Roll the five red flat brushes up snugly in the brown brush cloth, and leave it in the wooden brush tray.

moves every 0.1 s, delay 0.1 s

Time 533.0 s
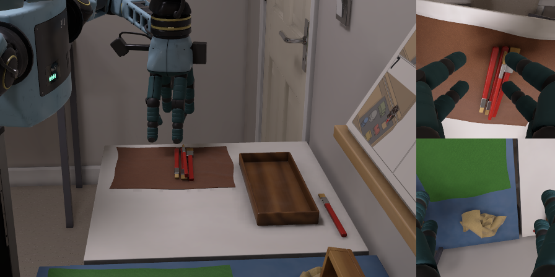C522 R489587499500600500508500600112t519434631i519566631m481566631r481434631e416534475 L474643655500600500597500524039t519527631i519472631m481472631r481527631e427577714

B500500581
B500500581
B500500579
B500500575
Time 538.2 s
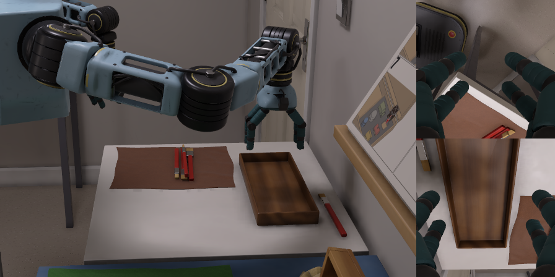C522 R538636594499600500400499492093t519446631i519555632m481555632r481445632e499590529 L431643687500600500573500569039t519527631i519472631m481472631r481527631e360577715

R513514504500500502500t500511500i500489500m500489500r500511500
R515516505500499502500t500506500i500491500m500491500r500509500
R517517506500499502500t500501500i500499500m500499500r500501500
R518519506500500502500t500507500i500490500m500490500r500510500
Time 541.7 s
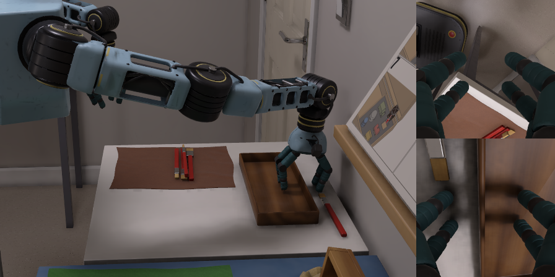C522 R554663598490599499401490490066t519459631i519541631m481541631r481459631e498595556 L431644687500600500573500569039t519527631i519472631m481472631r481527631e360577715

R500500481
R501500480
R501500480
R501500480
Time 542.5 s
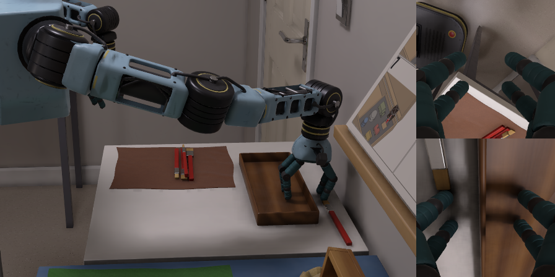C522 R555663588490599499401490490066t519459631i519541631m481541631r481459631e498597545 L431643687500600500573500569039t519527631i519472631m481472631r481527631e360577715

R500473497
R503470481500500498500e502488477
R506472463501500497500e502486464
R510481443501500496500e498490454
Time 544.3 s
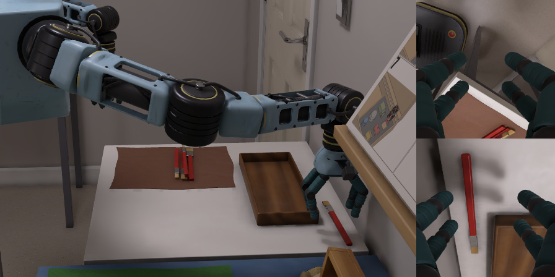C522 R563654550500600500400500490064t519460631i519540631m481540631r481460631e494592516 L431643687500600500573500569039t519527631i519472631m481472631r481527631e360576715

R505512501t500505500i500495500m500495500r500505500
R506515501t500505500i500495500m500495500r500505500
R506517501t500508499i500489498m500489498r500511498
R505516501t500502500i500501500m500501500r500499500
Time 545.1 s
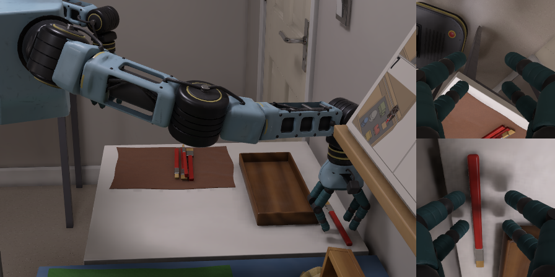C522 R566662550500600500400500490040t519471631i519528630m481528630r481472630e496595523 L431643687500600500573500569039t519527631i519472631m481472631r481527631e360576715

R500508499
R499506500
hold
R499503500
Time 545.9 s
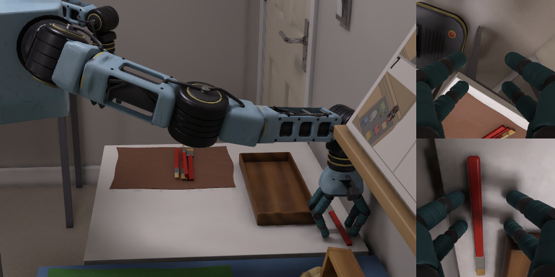C522 R567665550501600500400501490042t519471631i519529631m481529631r481471631e496596524 L430643687500600500573500569039t519527631i519472631m481472631r481527631e360576715

Rt500504501i500496501m500496501r500504501
Rt500505500r500504500
Ri500495500m500495500r500505500
Rt500506500i500494500m500494500r500505500
Rt500505500i500494500r500505500
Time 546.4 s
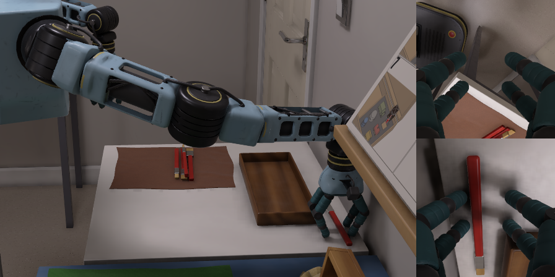C522 R567664550500600500400500490037t519474631i519527632m481527631r481474631e496596525 L430643687500600500573500569039t519527631i519472631m481472631r481527631e360576715

Rt500505500m500494500r500505500
Rt500506500i500494500m500494500r500505500
Rt500505500i500494500m500494500r500505500
Rt500505500i500494500m500494500r500505500
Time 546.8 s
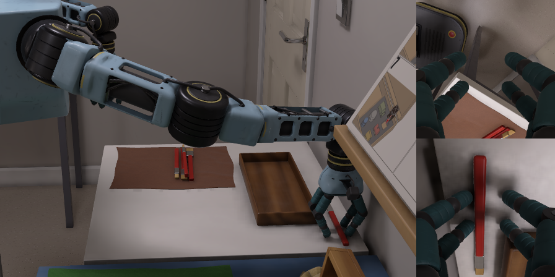C522 R566664550500600500400500490028t519480631i519524632m481524632r481479631e496596525 L430643687500600500573500569039t519527631i519472631m481472631r481527631e360577715

Rt500505500i500493499m500494499r500505500
Rt500505500m500494499r500505500
Rt500505500m500494500r500505500
Rt500505500i500494500m500495500r500505500
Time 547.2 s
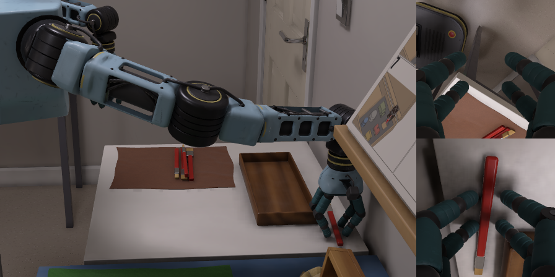C522 R567664551500600500400500490020t519486631i519522631m481518631r481485631e496596525 L430644687500600500573500569039t519527631i519472631m481472631r481527631e360577715

Rt500505500i500495500m500495500r500505500
Rt500505500i500495500m500495500r500505500
Rt500505500i500495500m500495500r500503500
Rt500503498i500495498m500495498r500504498
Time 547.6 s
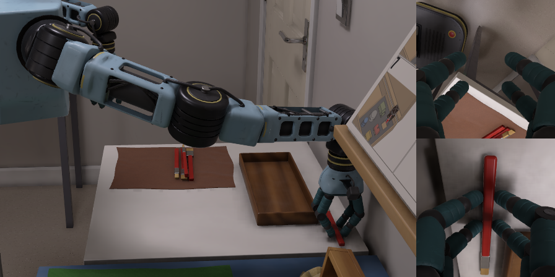C522 R567664551500600500400500490010t519490631i519516631m481515631r481489631e496596525 L430643687500600500573500569039t519527631i519472631m481472631r481527631e360576715

Rt500506497i500490496m500490496r500510496
Rt500509495i500484493m500484493r500515493
hold
hold
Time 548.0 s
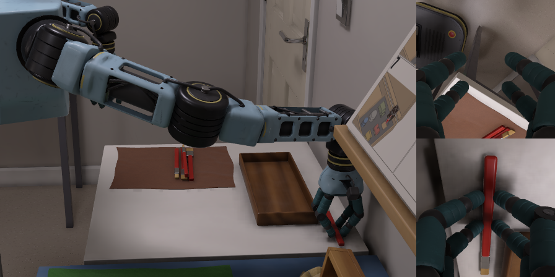C522 R567664551500600500400500490007t519492631i519515631m481514631r481490631e496596525 L430643687500600500573500569039t519527631i519472631m481472631r481527631e360577715

Ri500486494m500486494
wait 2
R499498499
R499493499
R499483499
R497472502
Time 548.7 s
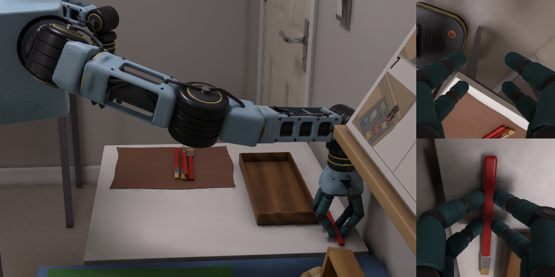C522 R567664550500600500400500490007t519492630i519515631m481513631r481490631e496596524 L431644687500600500573500569039t519527631i519472631m481472631r481527631e360577715

R488463510
R478460520500501500500e497486481
R465467532
R455478541
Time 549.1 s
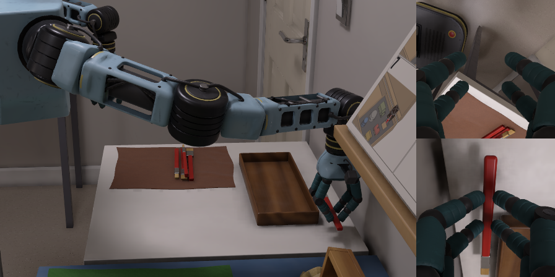C522 R565655553501600500400501490007t519492630i519515631m481513631r481490631e495593520 L431643687500600500573500569039t519527631i519472631m481472631r481527631e360576715

R448489547500501501500
R445496551
R444499552
R443500553501501501500
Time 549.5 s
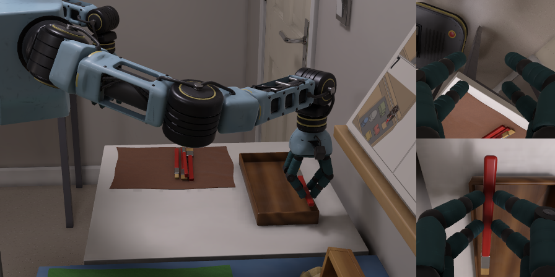C522 R551650566501600499400501491007t519492630i519515631m481513631r481490631e493592515 L431643687500600500573500569039t519527631i519472631m481472631r481527631e360577715

R443500552
R443500552501501501500e505506515
R444499552
R443499553500501501500
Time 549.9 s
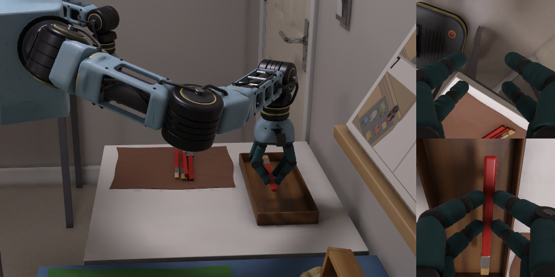C522 R534650582501600500400501492007t519492630i519515631m481513631r481490631e493594516 L431643687500600500573500569039t519527631i519472631m481472631r481527631e360577715

R444499553
R444500553501501501500
R445500552501501501500
R445500551
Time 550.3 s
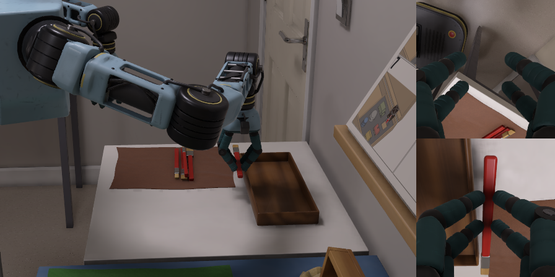C522 R519650596501600499400501493007t519492630i519515631m481513631r481490631e496597525 L431643687500600500573500569039t519527631i519472631m481472631r481527631e360577715

R448500547
R452501544500501500500
R458506538
R465512532
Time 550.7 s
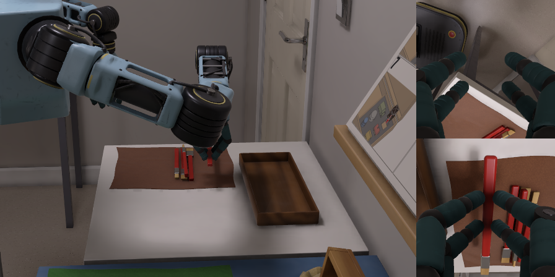C522 R501650613500600500400500494007t519492630i519515631m481513631r481490631e497600537 L431643687500600500573500569039t519527631i519472631m481472631r481527631e360577715

R474518523
R483522514
R491521507
R496518502
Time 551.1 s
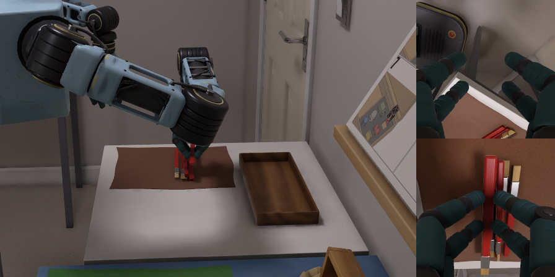C522 R491654622500600499400500495007t519492630i519515631m481513631r481490631e495604546 L430644687500600500573500569039t519527631i519472631m481472631r481527631e360577715

hold
R499506499
R500502499501500500500
hold
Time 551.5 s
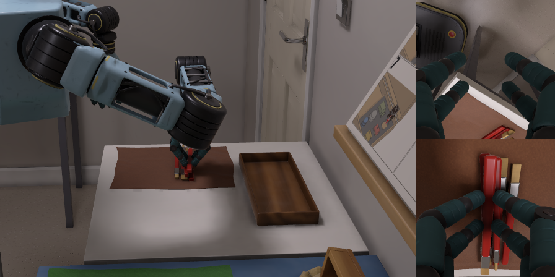C522 R490659623500600500400500495007t519492630i519515631m481513631r481490631e495606547 L431644687500600500573500569039t519527631i519472631m481472631r481527631e360577715

hold
hold
Rt500504499i500493498m500493498r500507497 Lt500495500i500505500m500505500r500495500
Rt500501500i500501500m500501500r500501500
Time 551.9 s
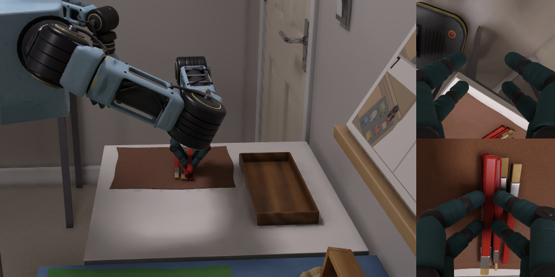C522 R490659623500600500400500495007t519492630i519515631m481513631r481490631e495606546 L430644687500600500573500569039t519527631i519472631m481472631r481527631e360577715

Rt500498500i500502500m500502500r500498500 Lt500495500m500505500r500495500
Rt500496500i500504500m500504500r500496500 Lt500496500i500505500m500505500r500496500
Rt500489500i500508500m500508500r500491500 Lt500496499i500506499m500507499r500494499
Rt500489500i500509500m500510500r500490500 Lt500498500i500503500m500502500r500498500
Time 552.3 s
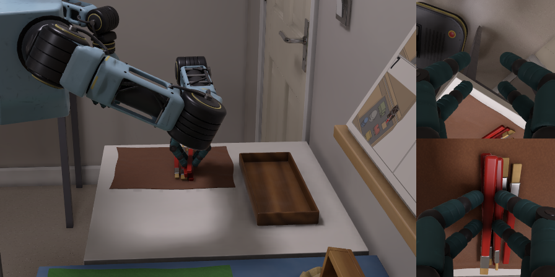C522 R491659623500600500400500495011t519490631i519517631m481515631r481488631e495606546 L430644687500600500573500569028t519522631i519477631m481478631r481522631e360577715

Rt500493500i500506500m500510501r500493500 Li500501500
Ri500499500m500509501r500497500
R499498499i500496500m500500501 L504500496500502500500
R499495499m500496500 L513501492500504500500
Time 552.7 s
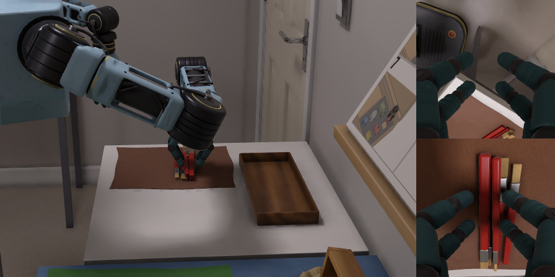C522 R491659623500600500400500495028t519480631i519524631m481524631r481480631e495606546 L430644687500600500573500569023t519520631i519480631m481480631r481519631e360577715

R500492499 L526503486500508500500
R501489498 L540505479500512500500
R504488497m500498500 L551507473500516500500
R507488495 L558508469500519499500
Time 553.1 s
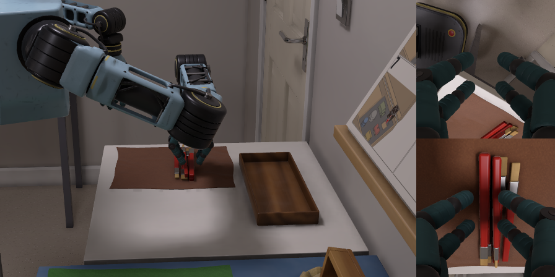C522 R490658623500600500400500495024t519480631i519521631m481522631r481480631e495605546 L435644685500600500576500565023t519520631i519480631m481480631r481520631e368583717

R511489493 L562508467501520499500
R516491491 L563508466501521499500
R519494490 L564508466501521499500
R522497489 L564508466500521499500
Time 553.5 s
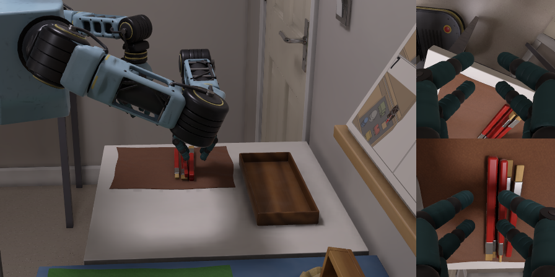C522 R493654621500600500400500495024t519480631i519520631m481520631r481480631e496604545 L455647675499600500588501547023t519520631i519480631m481480631r481520631e390596715

R523499489 L565508466500521499500
R523501489 L564509466500521499500
R522501489 L564508466500521499500
R520502490 L564509466500521498500
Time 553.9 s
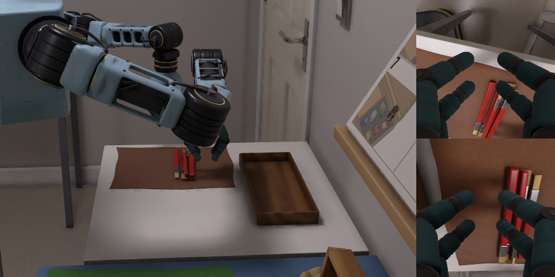C522 R501654618500600500400500495024t519480631i519520631m481520631r481480631e496602542 L475650665499600500597501526023t519520631i519480631m481480631r481520631e412602707

R517502491 L563508467500517498500
R515502492 L561508469500512498500
R512501493 L555507472
R511501494 L546506477
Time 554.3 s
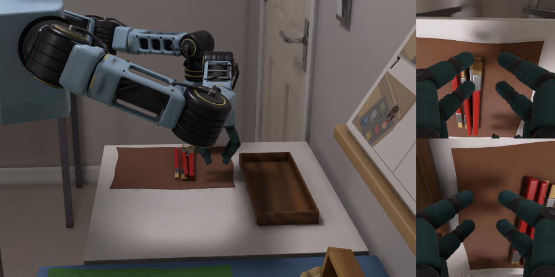C522 R507654616500600500400500495024t519480631i519520631m481520631r481480631e496602540 L495653655499600500600501507023t519520631i519480631m481480631r481520631e429602694

R507500496 L533504483
R504500498
hold
L502500500
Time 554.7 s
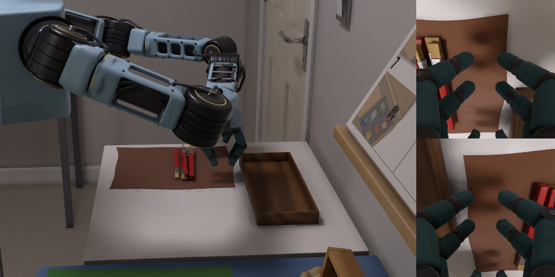C522 R510655614500600500400500495024t519480631i519520631m481520631r481480631e497601539 L507655649499600500600501505023t519520631i519480631m481480631r481520631e438600683

hold
hold
hold
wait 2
R499499501 L499499501
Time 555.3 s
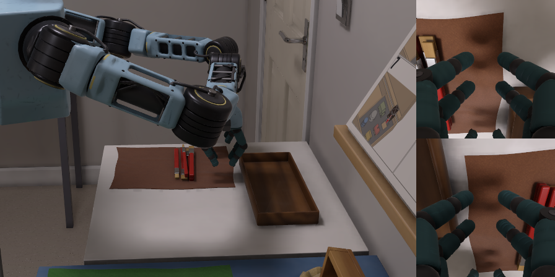C522 R510655614500600500400500495024t519480631i519520631m481520631r481480631e497601539 L508655649500600500600500505023t519520631i519480631m481480631r481520631e439600683

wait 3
L499500500
hold
hold
R499508500 L498508500
R499517500 L498516500
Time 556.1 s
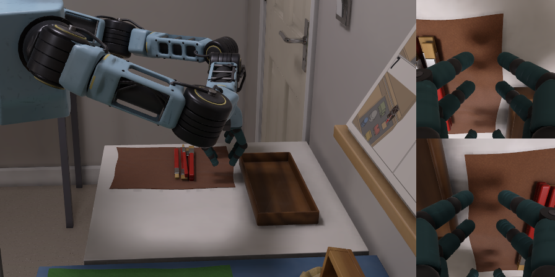C522 R510655615500600500400500495024t519480631i519520631m481520631r481480631e497601539 L508655649500600500600500505023t519520631i519480631m481480631r481520631e439600683

R499523499 L497523500
R499524499 L497524500
R499520500 L498521500
R499516500 L498516500
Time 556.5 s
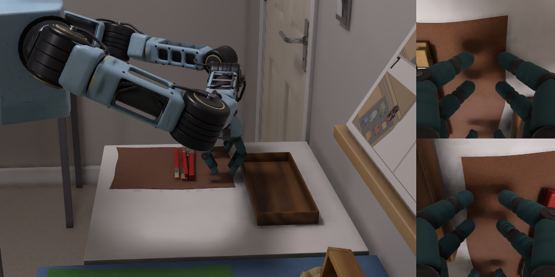C522 R510661614500600500400500495024t519480631i519520631m481520631r481480631e496603539 L508661649500600500600500505023t519520631i519480631m481480631r481520631e438602682

R499510500 L498510500
hold
hold
hold
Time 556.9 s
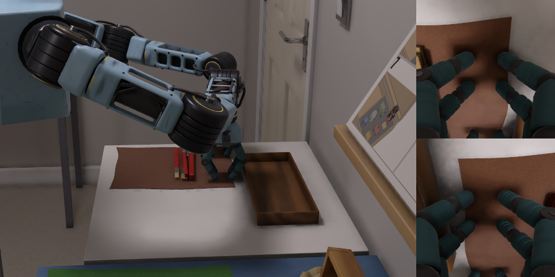C522 R510664615500600500400500495024t519480631i519520631m481520631r481480631e495605539 L507664649500600500600500505023t519520631i519480631m481480631r481520631e438603681

hold
R498502499t500505500i500495500m500495500r500505500 L498502500t500495500i500504500m500505500r500495500
R497502499 L497502500
R496502499m500495500 L496502500t500495500m500505500r500495500
R496502500t500505500i500495500m500495500r500505500 L495502500t500495500i500504500m500505500r500495500
